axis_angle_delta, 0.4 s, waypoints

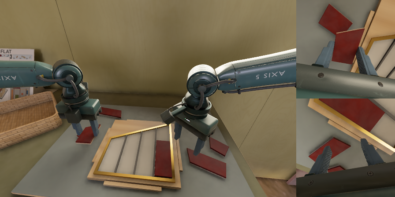R 382 -124 75, 0 0 -100, 79 61 0, 63. L 432 203 76, 0 0 -100, -8 -100 0, 48. Base. Camera 119 -1 398, 85 -1 -52, -1 -100 0

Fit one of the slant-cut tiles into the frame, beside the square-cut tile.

right position: 1.5 -6.9 -0.1; rotation: -0.01 0.00 -1.00 44.4
left position: 1.5 -11.5 0.1; rotation: -0.18 0.14 -0.97 0.9; gripper: 4.0
base: 0.0 0.0 0.0
